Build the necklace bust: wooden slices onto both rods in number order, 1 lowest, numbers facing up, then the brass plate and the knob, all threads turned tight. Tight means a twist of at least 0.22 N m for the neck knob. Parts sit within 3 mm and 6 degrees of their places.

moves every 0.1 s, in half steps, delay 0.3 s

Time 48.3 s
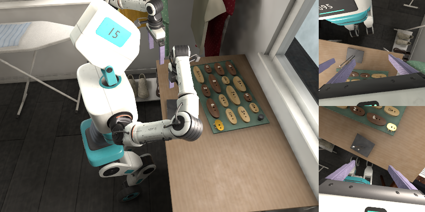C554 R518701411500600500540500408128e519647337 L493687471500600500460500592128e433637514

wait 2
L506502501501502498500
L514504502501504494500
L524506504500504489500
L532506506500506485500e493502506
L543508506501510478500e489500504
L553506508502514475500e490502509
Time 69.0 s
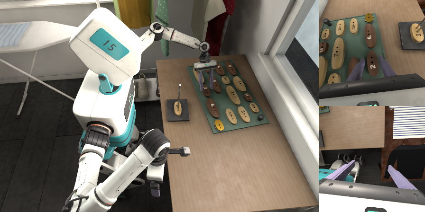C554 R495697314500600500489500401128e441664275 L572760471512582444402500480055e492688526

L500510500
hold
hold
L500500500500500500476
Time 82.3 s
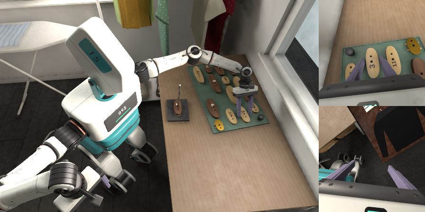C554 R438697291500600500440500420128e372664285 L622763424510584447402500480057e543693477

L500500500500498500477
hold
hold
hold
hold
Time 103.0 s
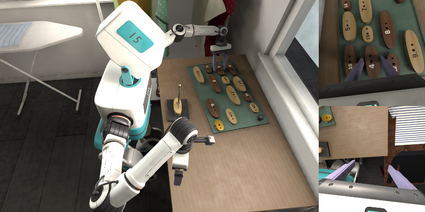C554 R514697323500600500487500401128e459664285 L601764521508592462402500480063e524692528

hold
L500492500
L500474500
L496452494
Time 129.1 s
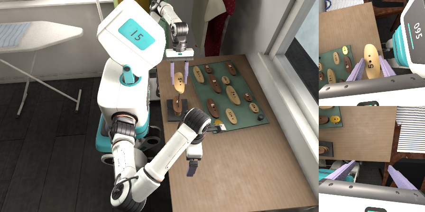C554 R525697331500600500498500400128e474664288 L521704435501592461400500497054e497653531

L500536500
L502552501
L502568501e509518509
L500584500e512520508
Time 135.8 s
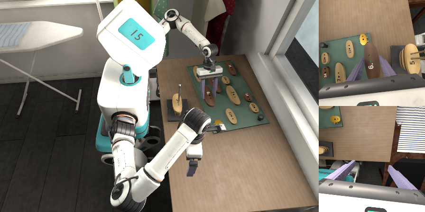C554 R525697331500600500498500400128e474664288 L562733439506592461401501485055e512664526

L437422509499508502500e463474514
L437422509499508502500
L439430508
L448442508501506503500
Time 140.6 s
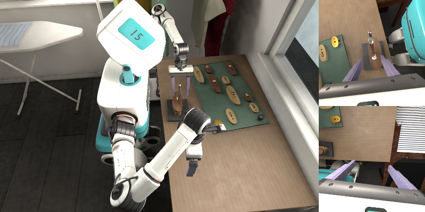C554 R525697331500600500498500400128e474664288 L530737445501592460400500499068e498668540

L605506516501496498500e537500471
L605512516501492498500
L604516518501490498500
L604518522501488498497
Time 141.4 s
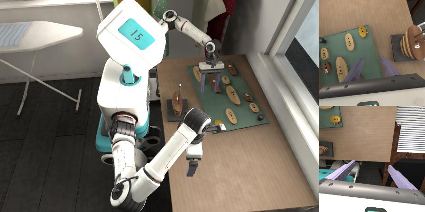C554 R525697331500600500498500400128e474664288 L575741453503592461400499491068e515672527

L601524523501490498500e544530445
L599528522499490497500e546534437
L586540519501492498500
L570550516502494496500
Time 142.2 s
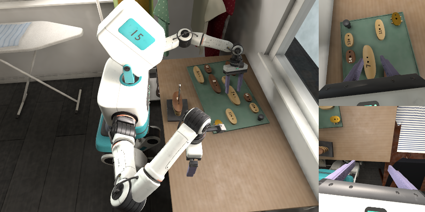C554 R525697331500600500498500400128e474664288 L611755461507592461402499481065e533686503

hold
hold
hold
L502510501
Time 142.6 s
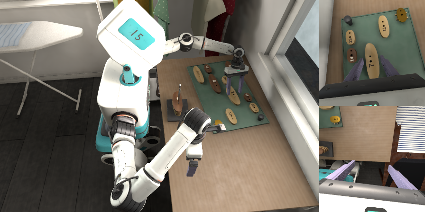C554 R525697331500600500498500400128e474664288 L613757462508592462402500480065e534688501

L504520502
L503524499
L501522498
L500518500
L499516502
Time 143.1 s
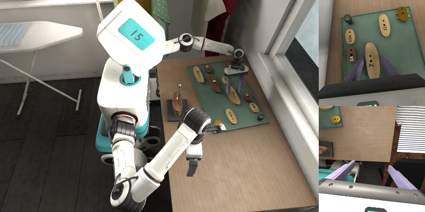C554 R525697331500600500498500400128e474664288 L613760462508592462402500480065e534690500

hold
L500504500
hold
L500500500500500500475
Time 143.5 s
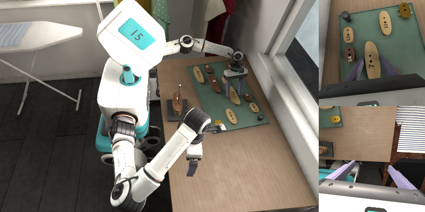C554 R525697331500600500498500400128e474664288 L613764462508592462402500480065e534692500

hold
hold
hold
hold
hold
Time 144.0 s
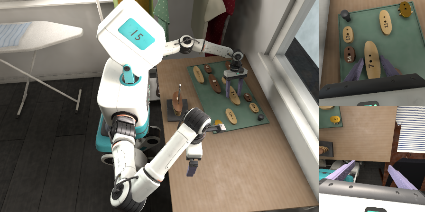C554 R525697331500600500498500400128e474664288 L613764462508592462402500480053e534692500

L500490500
L500474500
L495452498
L483432494
L460426491500502500500
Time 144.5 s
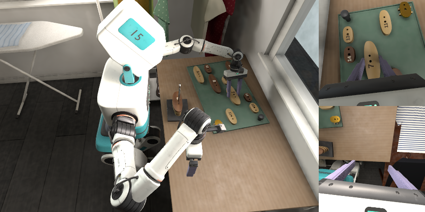C554 R525697331500600500498500400128e474664288 L613763462508592462402500480053e534691500

L433436483499506502500
L415446480499508502500
L409450477499508502500e454450558
L408452476499506502500
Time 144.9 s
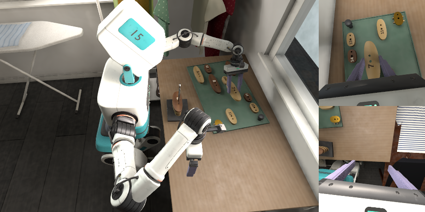C554 R525697331500600500498500400128e474664288 L605747459508592462402501482053e529680510

L408452476499506502500
L408452476499508502500
L408452476498508504500
L408452476498508504500e462472527
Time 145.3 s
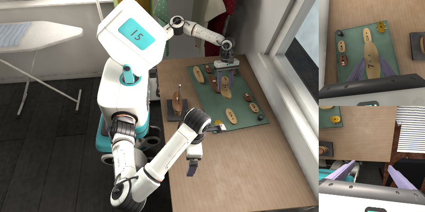C554 R525697331500600500498500400128e474664288 L585737455507592462401501486053e519670522

L409452477499508502500e462470522
L409452477499508502500
L408450476499508502500
L409448477501508503500
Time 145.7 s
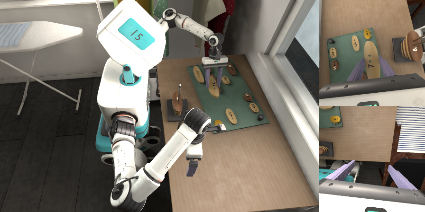C554 R525697331500600500498500400128e474664288 L568728450504592461400501491053e510664529

L413444479501506503500
L422440483499506502500e469474506
L433438488
L449444491
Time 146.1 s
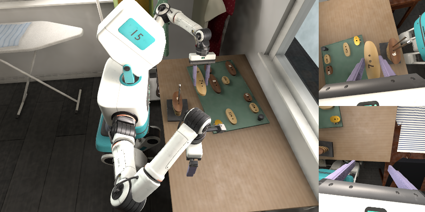C554 R525697331500600500498500400128e474664288 L548717445502592461400501496053e502660533

L468458494
L484474497
L494488499
hold
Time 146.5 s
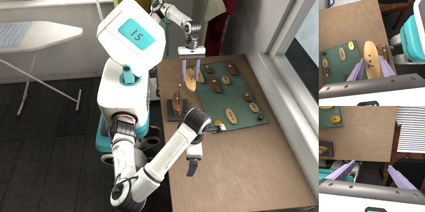C554 R525697331500600500498500400128e474664288 L535704443501592461400500498053e497656533

hold
hold
hold
hold
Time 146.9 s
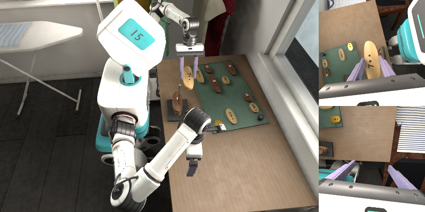C554 R525697331500600500498500400128e474664288 L534702443501592461400500498053e497655533

hold
L484498491
L468498479
L455498469
L449498466
L459502473500498500500e491482491
L474506484e494488495
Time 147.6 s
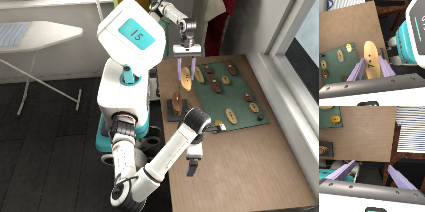C554 R525697331500600500498500400128e474664288 L528702439501592461400500498053e496654532

L490512493e500498500
L496518498e503504503
L500522500e503506503
L500526500e503508503
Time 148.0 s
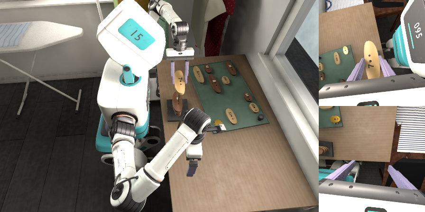C554 R525697331500600500498500400128e474664288 L522704435501592461400500497053e495651531

L500532500e505510504
L502542501e506512505
L500562500e508516506
L500580500e514520504
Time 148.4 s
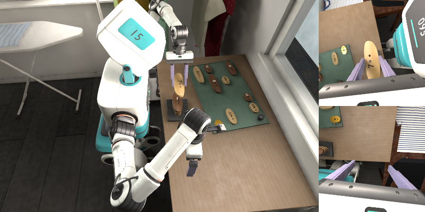C554 R525697331500600500498500400128e474664288 L522709435501592461400500497053e496653532

L500590500e518524504
L500590500e522522501
L499576502e520520500
L499556502e516516498
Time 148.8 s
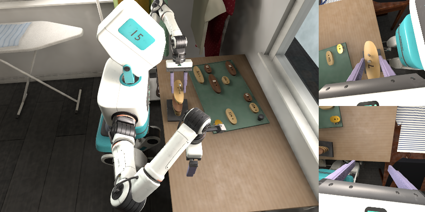C554 R525697331500600500498500400128e474664288 L522726435501592461400500497053e499657533

L500538500e510508498
L500524500500500500513
hold
L500502500
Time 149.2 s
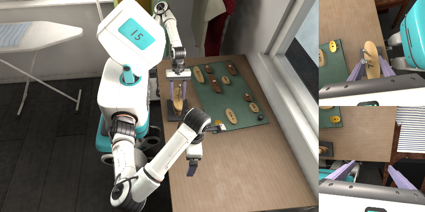C554 R525697331500600500498500400128e474664288 L522740435501592461400500497053e503660532

hold
hold
hold
hold
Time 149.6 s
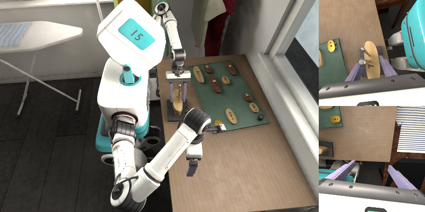C554 R525697331500600500498500400128e474664288 L522740435501592461400500497066e503661532

hold
L500486511
L502472525
L515468544
L534474557
L563486550
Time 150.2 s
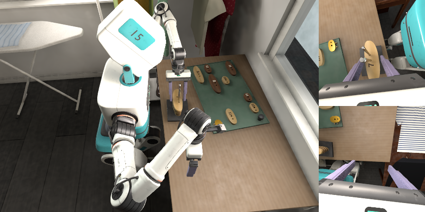C554 R525697331500600500498500400128e474664288 L522737437501592461400500497066e501662535

L587496536e509508500
L597506539502496501500
L593514546502492501497
L587522556501492498500
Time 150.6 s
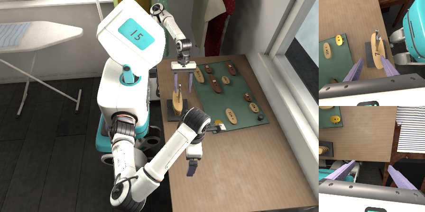C554 R525697331500600500498500400128e474664288 L537734449501592461400500497066e497667540

L584524562501492498500
L581526564501490498500e505514502
L578528565501490498500
L578528565501490498500
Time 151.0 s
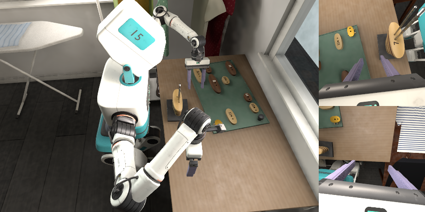C554 R525697331500600500498500400128e474664288 L554738459502592461400499492066e500671540

L580528566501490498500
L579530564503490499500
L575534562503492499500
L564542553501494498497
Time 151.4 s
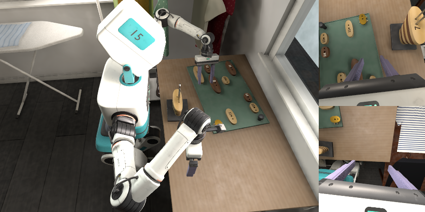C554 R525697331500600500498500400128e474664288 L573745475506592461401499484063e503675539

L552550541501496498497
L536546527501496498497e522514486
L521534516501498498497
L510516507
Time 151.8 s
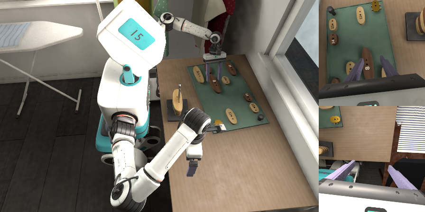C554 R525697331500600500498500400128e474664288 L586754486507592461402499481060e510680535

L504506502
hold
hold
hold
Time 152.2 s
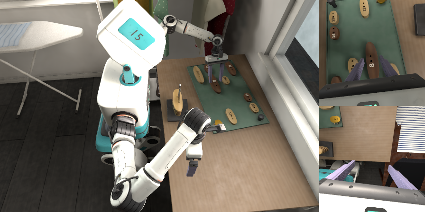C554 R525697331500600500498500400128e474664288 L588757487508592461402500480060e512681534

L500510500
L500518500
L500522500
L502520501
L500520500
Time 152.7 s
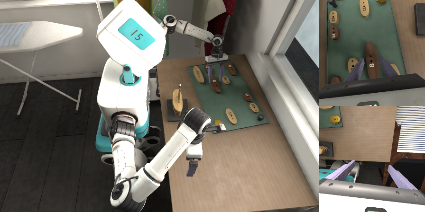C554 R525697331500600500498500400128e474664288 L588759487508592462402500480060e512682534

L500516500
L500508500
hold
L501500498500500500477
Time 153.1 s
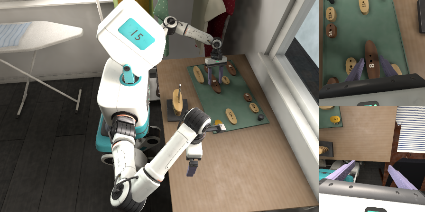C554 R525697331500600500498500400128e474664288 L588764487508592462402500480060e512683534

hold
L500500500
hold
L499498502
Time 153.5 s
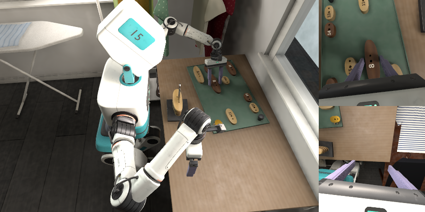C554 R525697331500600500498500400128e474664288 L588764487508592462402500480058e513684534

L500484500
L498462499
L491438491
L479426484500502500500
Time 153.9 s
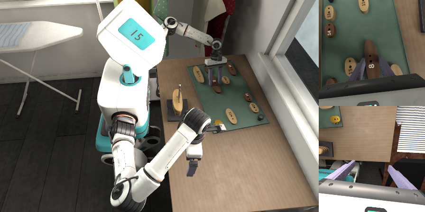C554 R525697331500600500498500400128e474664288 L588763487508592462402500480050e512683534

L459426469500504500500
L439434455500506500500e467464516
L429440449500508500500
L428442446499508502500
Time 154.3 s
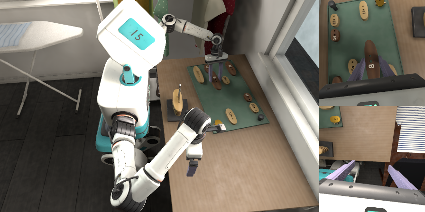C554 R525697331500600500498500400128e474664288 L585750485508592462402500481050e508677536

L428442446499508502500
L428444446499508502500
L428444446499506502500
L426444445499506502500e483472499
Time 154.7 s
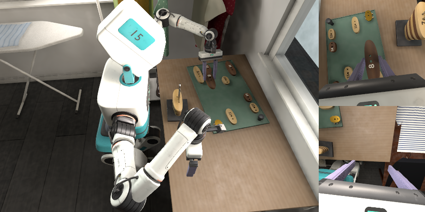C554 R525697331500600500498500400128e474664288 L570737474506592462401501486050e501671539

L428442446499508502500e485468495
L428442446499508502500
L430440445499508502500
L435438445499508502500
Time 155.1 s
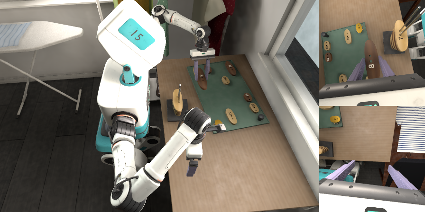C554 R525697331500600500498500400128e474664288 L554725462505592462400501490050e496666540

L447438448
L459442453499504502500
L474452464
L486466476e498476484
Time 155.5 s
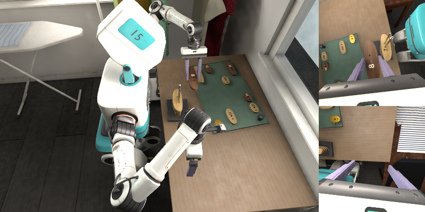C554 R525697331500600500498500400128e474664288 L539711450502592462400500496050e495659536

L495482487
hold
hold
L500500500
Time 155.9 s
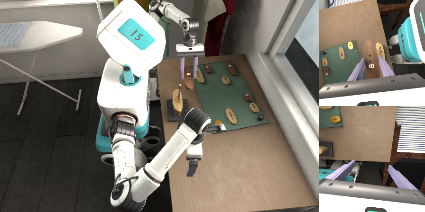C554 R525697331500600500498500400128e474664288 L534702443501592462400500497050e496654533

hold
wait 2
L488498492498500499500
L473496481
L459496473498500499500
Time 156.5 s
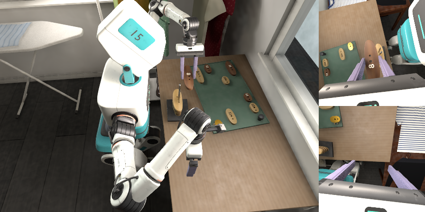C554 R525697331500600500498500400128e474664288 L534702443501592461400500497050e496654533

L453496468497500501500
L460496471497500501500
L470500478
L483508488
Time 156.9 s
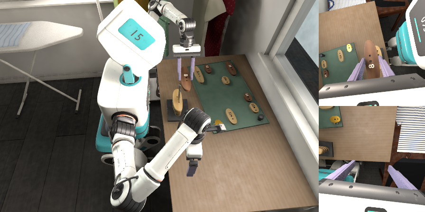C554 R525697331500600500498500400128e474664288 L526701438501592460400500497050e494652532

L495514498
L500516500
L500514500e497500503
hold
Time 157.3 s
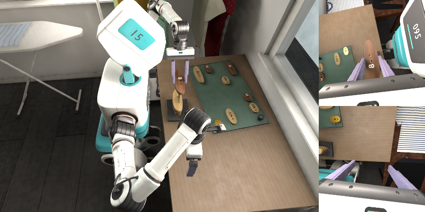C554 R525697331500600500498500400128e474664288 L522703435501591459400500497050e494651532

hold
hold
L500512500
L500524500
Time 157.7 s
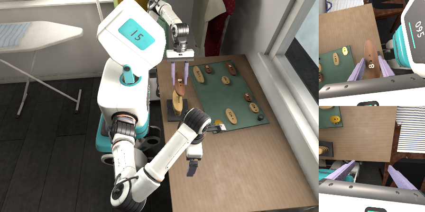C554 R525697331500600500498500400128e474664288 L522705435501591459400500497050e494651532

L500532500
L500538500498500499500
L499556502
L500572500e511516505
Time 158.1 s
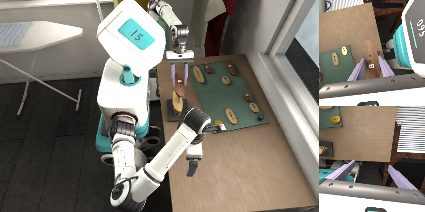C554 R525697331500600500498500400128e474664288 L522709435501591459400500497050e495652532

L500580500e514514502
L499578502e515514500
L500564500
L500546500
